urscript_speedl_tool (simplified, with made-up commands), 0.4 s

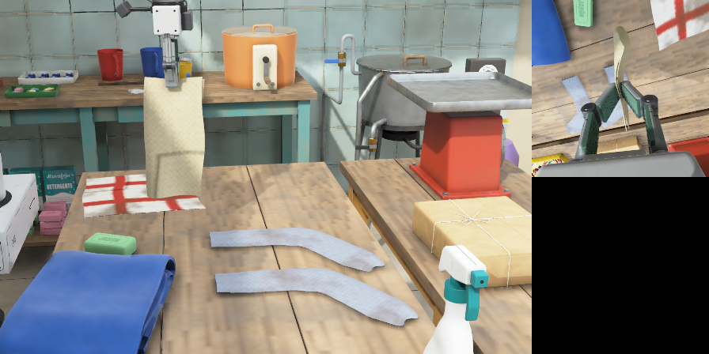R -193 286 1406, 1 100 -1, 0 1 100, 3. Base. Camera 625, 0 33 94, 100 0 0

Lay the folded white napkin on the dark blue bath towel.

speedl(in_tool([0.116, -0.206, -0.019, -0.08, 0.00, 0.08]), a=5)
rq_move(254)
set_base([0.000, 0.000, 0.000])
